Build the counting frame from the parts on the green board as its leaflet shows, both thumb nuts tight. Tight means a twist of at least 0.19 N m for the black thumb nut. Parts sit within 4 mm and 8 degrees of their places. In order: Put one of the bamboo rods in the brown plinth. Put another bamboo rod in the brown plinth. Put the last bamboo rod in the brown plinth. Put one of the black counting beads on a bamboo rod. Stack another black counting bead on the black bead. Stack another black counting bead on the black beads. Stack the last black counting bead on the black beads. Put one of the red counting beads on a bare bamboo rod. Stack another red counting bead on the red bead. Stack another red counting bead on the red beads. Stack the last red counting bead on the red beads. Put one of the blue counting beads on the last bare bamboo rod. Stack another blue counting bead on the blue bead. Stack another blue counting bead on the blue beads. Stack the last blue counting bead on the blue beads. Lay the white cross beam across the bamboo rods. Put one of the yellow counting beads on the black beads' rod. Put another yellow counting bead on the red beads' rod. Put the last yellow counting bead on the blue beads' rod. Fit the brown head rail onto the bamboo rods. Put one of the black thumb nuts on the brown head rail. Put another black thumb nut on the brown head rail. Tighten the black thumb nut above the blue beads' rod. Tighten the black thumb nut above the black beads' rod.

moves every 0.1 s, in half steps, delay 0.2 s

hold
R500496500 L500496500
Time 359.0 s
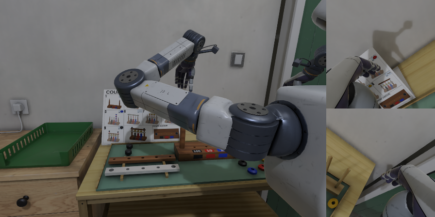C515 R652540453500600500487500599096t515488623i521606624m504606625r487607622l472604602e724530402 L530529458500600500513500401096t515512623i521394624m504394625r487393622l472396602e478521386

R500488500e500488500 L500488500e500488500
R500480500e500480500 L500480500e500480500
R500484500e502482499 L500484500e499482498
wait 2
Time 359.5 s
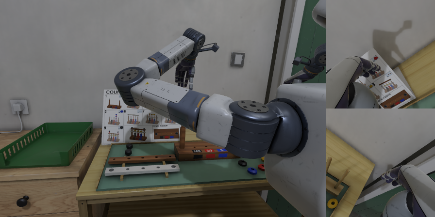C515 R651538453500600500487500599096t515488623i521606624m504606625r487607622l472604602e724528402 L530527458500600500513500401096t515512623i521394624m504394625r487393622l472396602e478519386

hold
B500505500
B500517500
B500532499
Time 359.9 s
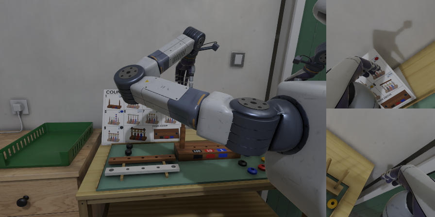C515 R652538453500600500487500599096t515488623i521606624m504606625r487607622l472604602e724527401 L530526458500600500513500401096t515512623i521394624m504394625r487393622l472396602e478518386

B500545499
B500554499
B500556499
B500552499
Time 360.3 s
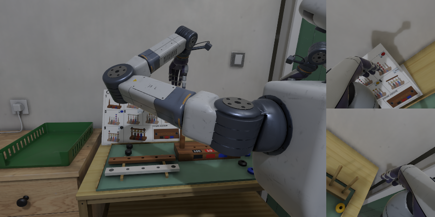C515 R640538452499600500487500599096t515488623i521606624m504606625r487607622l472604602e712527400 L519526456500600500513500401096t515512623i521394624m504394625r487393622l472396602e466518384

B500541499
B500527499
B500512500
hold
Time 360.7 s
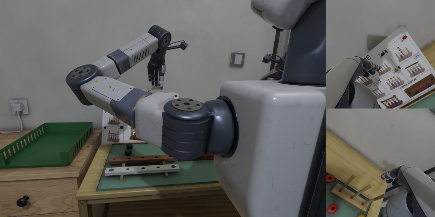C515 R617537448500600500487500599096t515488623i521606624m504606625r487607622l472604602e690527396 L495526453500600500513500401096t515512623i521394624m504394625r487393622l472396602e444518382

hold
hold
hold
hold
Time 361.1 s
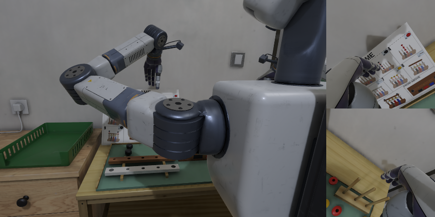C515 R615538448500600500487500599096t515488623i521606624m504606625r487607622l472604602e688527396 L494526453500600500513500401096t515512623i521394624m504394625r487393622l472396602e441518381

hold
hold
hold
R500498500
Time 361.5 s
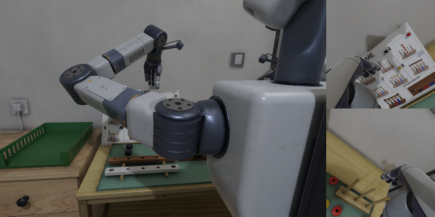C515 R615538448500600500487500599096t515488623i521606624m504606625r487607622l472604602e688527396 L493526453500600500513500401096t515512623i521394624m504394625r487393622l472396602e441518381

R498496501
R500492500e500492500 L500502500e497496499
R500488500e502486499 Le496494497
R500486500e502484499 Le496492495
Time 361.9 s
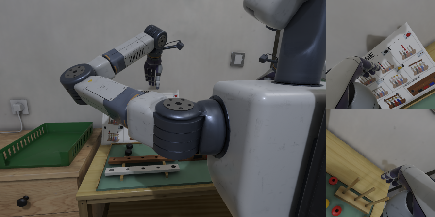C515 R615537448500600500487500599096t515488623i521606624m504606625r487607622l472604602e687526396 L493526453500600500513500401096t515512623i521394624m504394625r487393622l472396602e441518381

R499484498e500484500 Le496492495
R500478500e500478500 Le496488495
R500474500e500474500 Le494488496
R500472500e500472500 Le493486495
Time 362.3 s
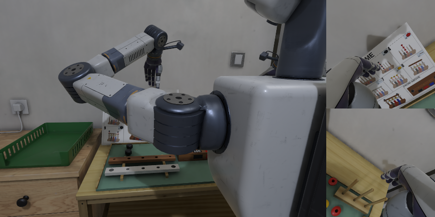C515 R615534448500600500487500599096t515488623i521606624m504606625r487607622l472604602e687523396 L493526453500600500513500401096t515512623i521394624m504394625r487393622l472396602e440516380

R500470500e500470500 Le493484495
R500470500e500468500 Le495482494
R500466500e500464500 Le492480493
R500462500e500462500 L500502500e491480491
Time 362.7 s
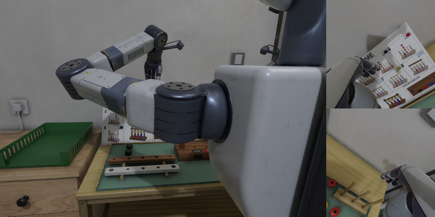C515 R615528448500600500487500599096t515488623i521606624m504606625r487607622l472604602e687516396 L493526453500600500513500401096t515512623i521394624m504394625r487393622l472396602e438513379

R500458500e500458500 Le492478493
R500458500e500458500 Le494478492
R500458500e500460500 Le494478492
R500454500e497462504 Le495478494
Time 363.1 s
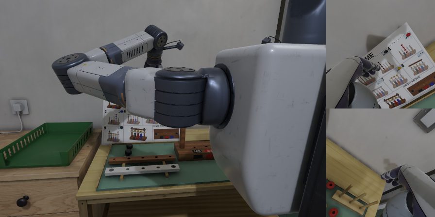C515 R615521448500600500487500599096t515488623i521606624m504606625r487607622l472604602e687511396 L493526453500600500513500401096t515512623i521394624m504394625r487393622l472396602e437510378

R500450500e499456503 Le495476494
R500452500e500452500 Le494474492
R500452500e500450500 Le494472492
R500450500e500450500 Le494472492
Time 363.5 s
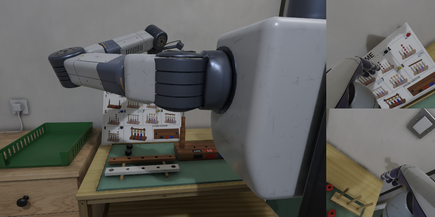C515 R615511448500600500487500599096t515488623i521606624m504606625r487607622l472604602e687500396 L493526453500600500513500401096t515512623i521394624m504394625r487393622l472396602e436504377

R500450500e500450500 Le496470491
R500450500e500450500 Le496470491
R500450500e500450500 Le497470493
R500450500e500452500 Le497470493
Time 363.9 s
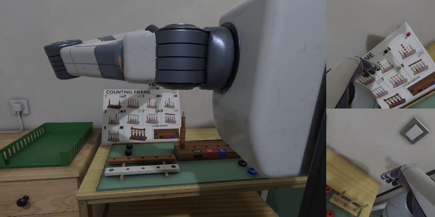C515 R615502448500600500487500599096t515488623i521606624m504606625r487607622l472604602e687492396 L493527453500600500513500401096t515512623i521394624m504394625r487393622l472396602e435499375

R500454500e500456500 Le497472493
R500460500e500458500 Le497474495
R500460500e500458500 Le497474495
R500460500e500458500 Le498474496
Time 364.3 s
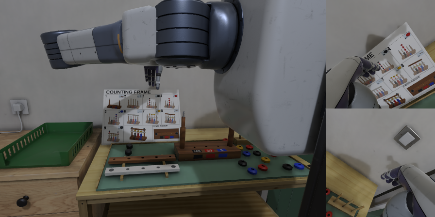C515 R615491448500600500487500599096t515488623i521606624m504606625r487607622l472604602e687480397 L493527453500600500513500401096t515512623i521394624m504394625r487393622l472396602e434492374

R500460500e500462500 Le499476494
R500460500e500460500 Le500476496
R500460500e502456499 Le500472496
R500460500e503454496 L500500500e500468496
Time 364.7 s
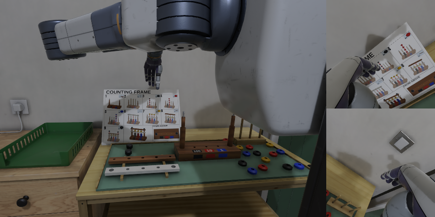C515 R615484448500600500487500599096t515488623i521606624m504606625r487607622l472604602e687474396 L493527453500600500513500401096t515512623i521394624m504394625r487393622l472396602e434488373

R500464500e503456496 Le500470496
R500464500e501462497 Le501474497
R500468500e500466500 Le501478497
R500470500e500470500 Le501482497
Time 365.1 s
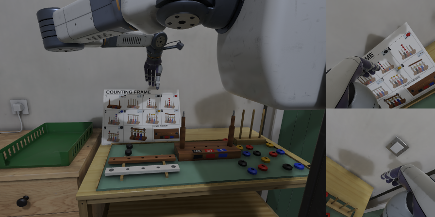C515 R615475448500600500487500599096t515488623i521606624m504606625r487607622l472604602e688464396 L493526453500600500513500401096t515512623i521394624m504394625r487393622l472396602e434481372

R500472500e500472500 L500498500e502482499
R500476500e500476500 Le500486500
R500478500e500480500 Le500488500
R500482500e500482500 Le502490499
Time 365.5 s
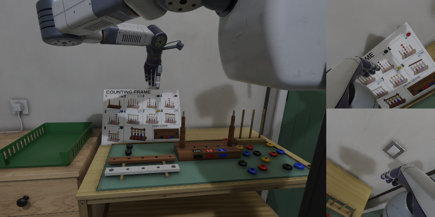C515 R615470448500600500487500599096t515488623i521606624m504606625r487607622l472604602e688459396 L493527453500600500513500401096t515512623i521394624m504394625r487393622l472396602e434478372

R500484500e500484500
R500490500 L500498500
R500492500e500494500 Le500494500
hold
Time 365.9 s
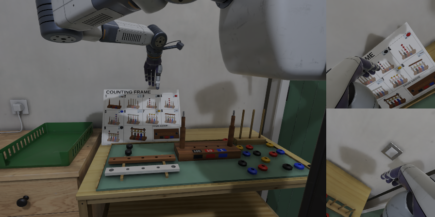C515 R615466448500600500487500599096t515488623i521606624m504606625r487607622l472604602e688455396 L493526453500600500513500401096t515512623i521394624m504394625r487393622l472396602e434476372

hold
hold
hold
hold
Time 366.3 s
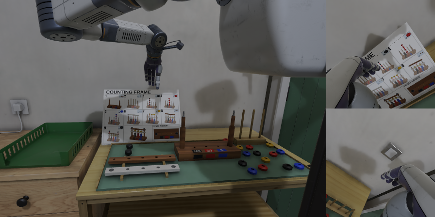C515 R615465448500600500487500599096t515488623i521606624m504606625r487607622l472604602e687455396 L493526453500600500513500401096t515512623i521394624m504394625r487393622l472396602e434475372

R497502499499498503500
R488508499496496506500
R479514497492494511500
R466520494487492515500
R458524491485490520500e497508504
R447528488482488527500e497510504
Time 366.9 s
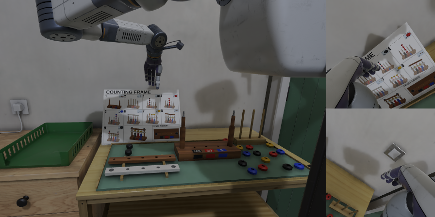C515 R612467448495600496484503599096t515488623i521606624m504606625r487607622l472604602e687456397 L493526453500600500513500401096t515512623i521394624m504394625r487393622l472396602e434475372

R439530483476488534500e499512503 Le500500500
R430528480472488538500e498518505
R424524477466490545500e498522505
R419518475463492551500e498520505
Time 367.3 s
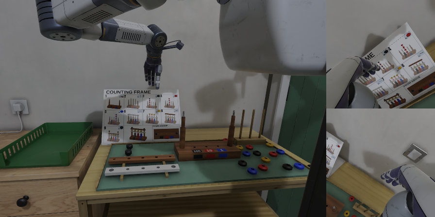C515 R600473444477595481475513596096t515488623i521606624m504606625r487607622l472604602e687459398 L493526453500600500513500401096t515512623i521394624m504394625r487393622l472396602e434475372

R419510475459496558500e500524500
R421498483454502562500e500526500
R425488492449510565500e498530501
R433482504444516567500e496534502
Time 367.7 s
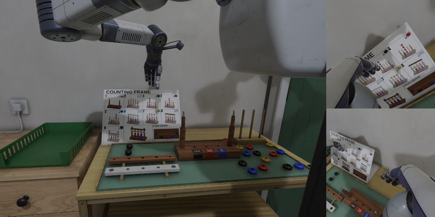C515 R583475438447573456463526589096t515488623i521606624m504606625r487607622l472604602e686463399 L493526453500600500513500401096t515512623i521394624m504394625r487393622l472396602e434475372

R442476522438524570500e496536502
R455470544431534573500e496534500
R474466566423542571500e498534496
R494460579410548570500e499532494
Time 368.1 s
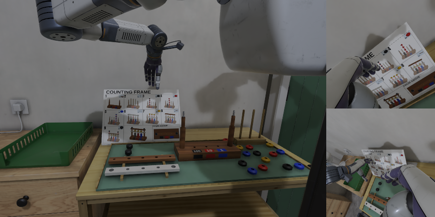C515 R569470439421529445458540581096t515488623i521606624m504606625r487607622l472604602e685468399 L493526453500600500513500401096t515512623i521394624m504394625r487393622l472396602e434476372

R512454581398546569500e502530490
R529446575390540571500e506524486
R538442566382532573500
R546448558376522575500
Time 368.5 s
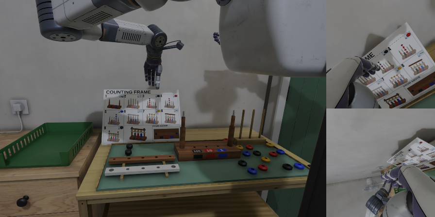C515 R567457456413453483453566558096t515488623i521606624m504606625r487607622l472604602e685475398 L493526453500600500513500401096t515512623i521394624m504394625r487393622l472396602e434475372

R549464550375514576500
R548486544373508577500
R544506536375506576500
R538526528377506573500
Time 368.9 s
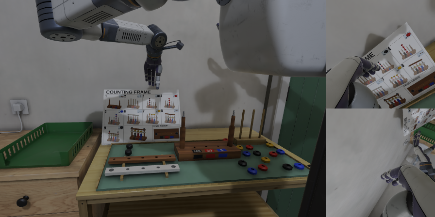C515 R578448471448430550422562507096t515488623i521606624m504606625r487607622l472604602e687477395 L493526453500600500513500401096t515512623i521394624m504394625r487393622l472396602e434475372

R534546519380506569500
R528564513384508563500
R525584506388514554500
R527600500394518542500e504514489
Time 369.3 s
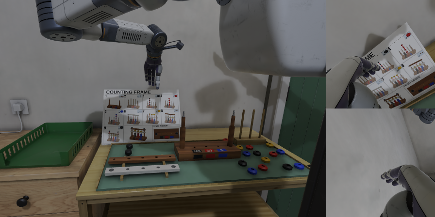C515 R587456478477477595403508478096t515488623i521606624m504606625r487607622l472604602e688479392 L493526453500600500513500401096t515512623i521394624m504394625r487393622l472396602e434475372

R530620494398522532500e502514490
R532630484403522520500e502514490
R533632471409522509500e502516490
R531630458414518502500e502516490
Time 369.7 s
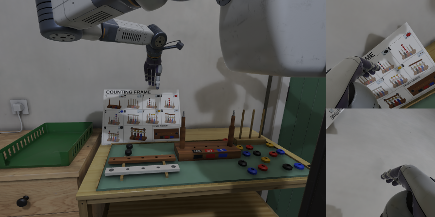C515 R593480477487543589404471500096t515488623i521606624m504606625r487607622l472604602e689481390 L493526453500600500513500401096t515512623i521394624m504394625r487393622l472396602e434475372

R528616447421514498500e499512494
R524600439428512497500e501512493
R521582437436510496500e500510496
R518570436443506497500e498508496
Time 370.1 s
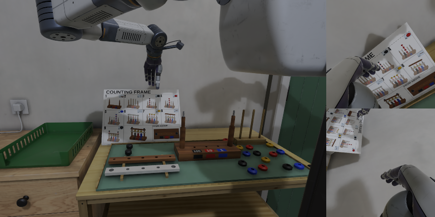C515 R599506467495585552406478527096t515488623i521606624m504606625r487607622l472604602e689484388 L493526453500600500513500401096t515512623i521394624m504394625r487393622l472396602e434475372

R515554439450504498500e500508496
R514540447458502496500e500508496
R510528457467500496500
R507520468474500497500
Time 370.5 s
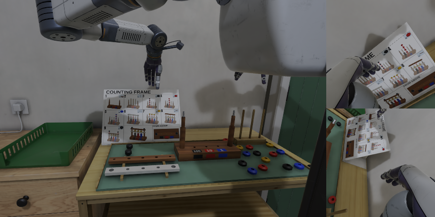C515 R603520453498599516408492537096t515488623i521606624m504606625r487607622l472604602e689486387 L493526453500600500513500401096t515512623i521394624m504394625r487393622l472396602e434475372

R504514476482500500500
R501506488491500500500
hold
hold
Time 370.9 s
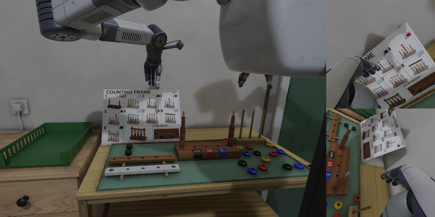C515 R604524447500600501407499538096t515488623i521606624m504606625r487607622l472604602e689486387 L493526453500600500513500401096t515512623i521394624m504394625r487393622l472396602e434475372

R500500500
Ri499500500m500495500r500499500
Ri497500500m500471496r500482501l500494503
Ri496500500m501447477r501452490l503467506
Ri495500500m502448460r502438461l507441489
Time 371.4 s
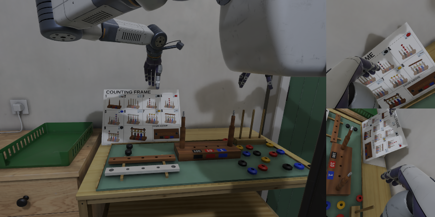C515 R604524446500600500407500538096t515488623i521606624m504605625r487606622l472604602e689486387 L493526453500600500513500401096t515512623i521394624m504394625r487393622l472396602e434475372

Rm502470456r502457450l507444460
Rl502472455
Rm500499490r501498481l501495472
Rm500499497
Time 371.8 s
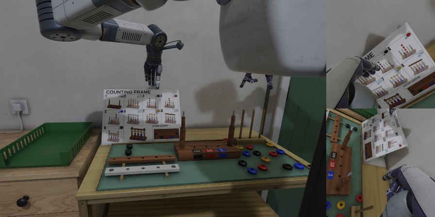C515 R604524446500600500407500538072t515488623i515605624m506544581r489540579l478538579e689486387 L493526453500600500513500401096t515512623i521394624m504394625r487393622l472396602e434475372

Rr500500495l501500496
Rr500500498l501500498
Rl500500498
hold
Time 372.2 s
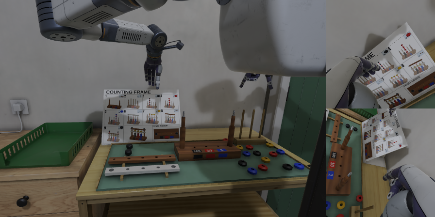C515 R604524446500600500407500538072t515488623i515605624m506543575r490540567l479539561e689486387 L493526453500600500513500401096t515512623i521394624m504394625r487393622l472396602e434475372

Li501500500r500511501l500502501
Li502500500m501500500r500542494l502524507
Li502500500m502500500r502563467l506554496
Lr503550448l507560468
Ll505537455
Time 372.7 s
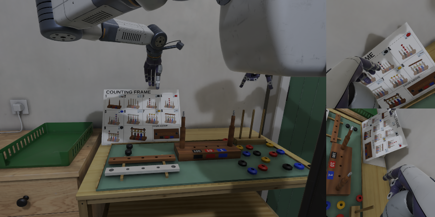C515 R604524446500600500407500538071t515488623i515605624m506543575r490540566l478539560e689486387 L493526453500600500513500401096t515512623i523395624m505394625r488439613l474424609e434475372

Ll501510465
Ll500500486
Lr500499495l500499494
hold
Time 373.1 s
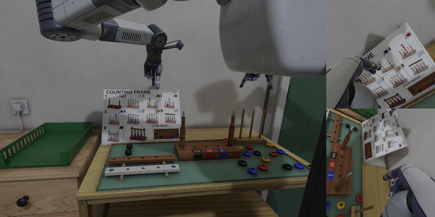C515 R604524446500600500407500538071t515488623i515605624m506543575r490540566l478539560e689486387 L493526453500600500513500401096t515512623i523394624m506394625r490461571l478461564e434475372

R500510504t500510501i500484501 L500510491t500490501i501514501m500511500
R499530516t500512501i500483498 L497528470t500488501i501515501m500512500
R497556530t500513501i500486495 L493550448t500486501i500513500m500512500
R493576541500502500500t500510496i501487483 L487568433t500488500i500511500m500512500
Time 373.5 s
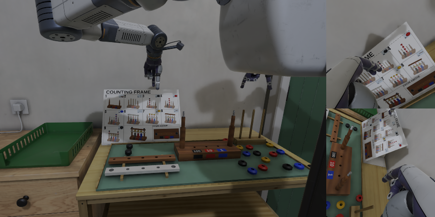C515 R604526447500600500407500538056t515496624i515591624m506543575r490540566l478539560e688487387 L493529451500600500512500401084t515504624i524407626m506403625r490460566l479461560e434476370

R493588546t500511490i501488486 L487578422t500488500i500512500m500512500
R492594548t500512483i501490490 L487582418t500488500i500510500m500512500
R493588546t501510486i501491498 L489582417t500496500i500505500m500505500
R496572538t501511492i501494500 L489580417t500497500i500502500m500505500
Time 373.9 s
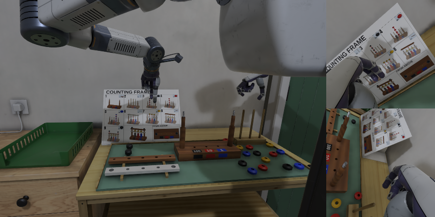C515 R603541455500600500408500539035t516510618i516577609m506543575r490540566l478539560e684493389 L491541438500600500513500401058t515491624i524419625m506416625r490460566l479461560e431479362

R498550528t501511497i501495500 L488582415t500497500
R499524512t500505499i500496500 L487582418t500501500i500501500m500501500e491508453
R499506503 L487580418t500492499i499505499m500504499r500500499l500500499e493506459
L487580418t500498500i500501500m500501500r499500500l501500500
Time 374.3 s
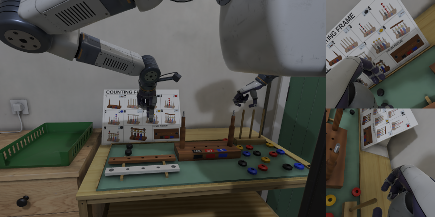C515 R602554462500600500408500539017t517524606i517568608m506543575r490540566l478539560e678501393 L488560419500600500513500401049t515486625i524422625m506422625r490460566l479461560e427483348

Rt501502500 L488582415t500491499i500503500m500505499r500500499l500500499
Rt501503500 L489582418t500502500i500497500m501499500r500500501l500500501
Rt501503500 L488576424i500498500
Rt500501499i501497498m500501499 L489562436
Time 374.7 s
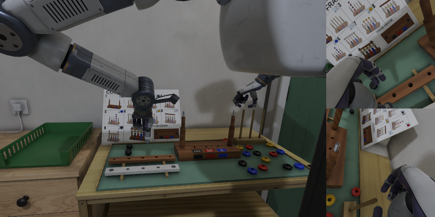C515 R602554462500600500408500539015t517525606i517567608m506543575r490540566l478539560e678501393 L486576403500600500513500401040t515480624i524425625m506425625r490460566l479461559e427485340

Rt500501500i500500499m500501500 L493544454
Rt500501500i500501500 L498522477r500500499
hold
L500500500
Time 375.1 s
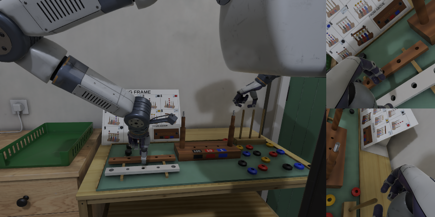C515 R602554462500600500408500539013t517527606i517566607m506544574r490540566l478539560e678501393 L484585393500600500513500401046t515484624i524423625m507423625r490460567l478461560e427488337

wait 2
R498526501t500501500i500499500
R498548501t500503499i500497499m500500498r500501498l501501498
R500544500t500505500i500495500m500499500r500501500l501500500
R499520503
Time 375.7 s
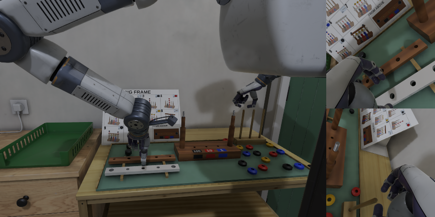C515 R602557462500600500408500539012t517528606i517566608m506544574r490540566l478539560e677502392 L484585393500600500513500401046t515484624i524423625m507423625r490460566l478461560e427488337

R500504500i500496501m500500501r500500501l500500501
Ri501495500
Rt500502500i501495500
Rt500502500i501495500
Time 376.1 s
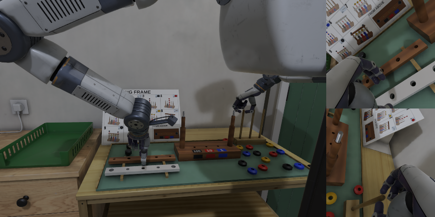C515 R602561462500600500408500539005t517532606i518562608m506543574r490540566l479539560e676503392 L484585393500600500513500401046t515484624i524423625m507423625r490460566l478461560e427488337

Rt500503500i500495500
Rt500502500i500497500
Rt500501499i500498498m500500499r500500499l500500499
Rt501502498i501497497m500500497r500500497l500500497
